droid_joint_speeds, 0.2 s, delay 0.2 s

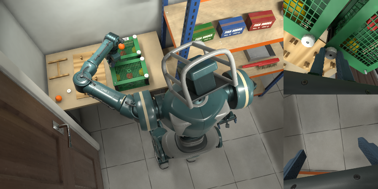R joints 22 34 -124 57 -131 32 -110, 56 -375 435, -29 -25 -92, -7 97 -24, 110. L joints 94 52 -103 93 86 -93 156, 473 331 927, -10 21 -97, -91 -43 0, 23. Torso joints 395. Base. Camera -309 253 2205, 39 -4 -92, -22 -97 -5

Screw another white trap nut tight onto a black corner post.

[0.00, 0.00, 0.00, 0.00, 0.00, 0.00, 0.00, 0.00, 0.00, 0.00, 0.00, 0.00, 0.00, 0.00, 0.00, 0.88, 0.000, 0.000, 0.000, 0.00]
